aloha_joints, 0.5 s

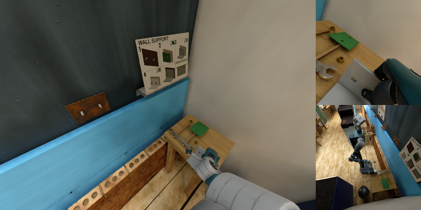R joints -42 12 25 125 -23 -65 77, 227 -459 859, 14 -21 -97, 23 -94 23, 1, tips 15 40 124, 16 56 125, 4 54 125, -12 53 121, -28 54 109. Torso joints 811. Base. Head -32 40. Camera 122 -51 1542, 65 -40 -64, -53 -85 0
[-0.735, 0.204, 0.429, 2.176, -0.394, -1.127, 1.342, 0.01, 0.015, 0.040, 0.124, 0.016, 0.056, 0.125, 0.004, 0.054, 0.125, -0.012, 0.053, 0.121, -0.028, 0.054, 0.109, 0.811, 0.000, 0.000, 0.000, -0.556, 0.698]

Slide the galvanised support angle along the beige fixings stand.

[-0.744, 0.207, 0.408, 2.183, -0.403, -1.141, 1.360, 0.00, 0.015, 0.052, 0.119, 0.018, 0.046, 0.122, 0.004, 0.050, 0.123, -0.012, 0.051, 0.120, -0.028, 0.054, 0.109, 0.811, 0.000, 0.000, 0.000, -0.555, 0.698]
